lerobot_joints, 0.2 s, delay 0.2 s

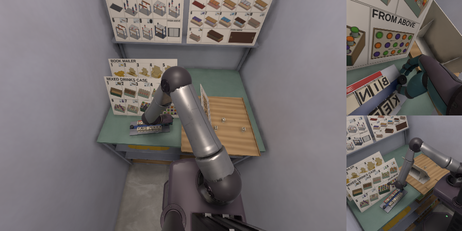R joints -32 60 17 98 107 -57 -27, 455 230 43, 2 -3 -100, 63 -78 3, 33, tips 15 23 124, 23 70 125, 6 71 126, -10 40 65, -21 39 59. Torso joints 820. Base. Head 3 57. Camera 12 160 841, 54 2 -84, 5 -100 0
{"j1.pos": -32.0, "j2.pos": 60.2, "j3.pos": 17.2, "j4.pos": 98.2, "j5.pos": 106.9, "j6.pos": -57.4, "j7.pos": -26.6, "grip.pos": 34, "thumb_x.pos": 15.4, "thumb_y.pos": 23.1, "thumb_z.pos": 124.3, "index_x.pos": 23.5, "index_y.pos": 70.2, "index_z.pos": 125.4, "middle_x.pos": 6.1, "middle_y.pos": 71.1, "middle_z.pos": 125.7, "ring_x.pos": -10.3, "ring_y.pos": 40.5, "ring_z.pos": 65.3, "little_x.pos": -21.3, "little_y.pos": 38.8, "little_z.pos": 58.8, "t1.pos": 819.5, "forward.pos": 0.0, "left.pos": 0.0, "turn_left.pos": 0.0, "pan.pos": 2.8, "tilt.pos": 57.3}

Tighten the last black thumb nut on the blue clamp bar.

{"j1.pos": -29.6, "j2.pos": 54.6, "j3.pos": 9.7, "j4.pos": 115.9, "j5.pos": 51.8, "j6.pos": -37.5, "j7.pos": -20.2, "grip.pos": 34, "thumb_x.pos": 15.6, "thumb_y.pos": 22.5, "thumb_z.pos": 124.4, "index_x.pos": 23.4, "index_y.pos": 70.2, "index_z.pos": 125.4, "middle_x.pos": 6.1, "middle_y.pos": 70.9, "middle_z.pos": 125.6, "ring_x.pos": -10.3, "ring_y.pos": 40.4, "ring_z.pos": 65.0, "little_x.pos": -21.3, "little_y.pos": 38.9, "little_z.pos": 59.8, "t1.pos": 820.0, "forward.pos": 0.0, "left.pos": -0.1, "turn_left.pos": 0.0, "pan.pos": 2.7, "tilt.pos": 57.3}
